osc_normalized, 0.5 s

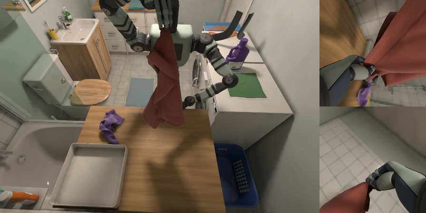R 532 -32 1602, 72 29 -63, 57 25 78, 0, tips 6 39 102, 17 38 104, 2 48 108, -11 38 103. L 468 -33 1059, 10 -90 42, -82 16 54, 0, tips 19 -57 95, 17 -69 108, 5 -30 100, -10 -56 103. Base. Camera 983 -41 1821, -58 -2 -81, -4 100 0

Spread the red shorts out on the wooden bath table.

[0.000, 0.000, 0.000, 0.000, 0.000, 0.000, 1.00, 0.000, 0.000, 0.000, 0.000, 0.000, 0.000, 0.000, 0.000, 0.000, 0.000, 0.000, 0.000, 0.000, 0.000, 0.000, 0.000, 0.000, 0.000, 1.00, 0.000, 0.000, 0.000, 0.000, 0.000, 0.000, 0.000, 0.000, 0.000, 0.000, 0.000, 0.000, 0.000, 0.000, 0.000]
